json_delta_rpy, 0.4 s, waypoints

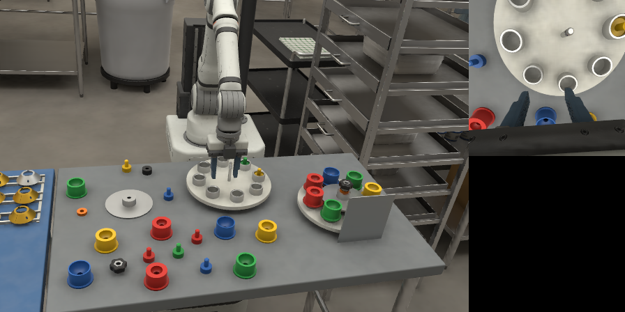R 483 -20 120, -1 1 -100, 0 100 1, 53. Base. Camera 1642 -316 912, -82 23 -52, 21 97 10

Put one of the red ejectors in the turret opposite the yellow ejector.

{"arm": {"position": {"x": 130.6, "y": -86.4, "z": -42.1}, "rotation": {"roll": -0.2, "pitch": -0.4, "yaw": 0.0}}, "base": {"forward": 0.1, "left": 0.0, "turn_left": 0.0}}
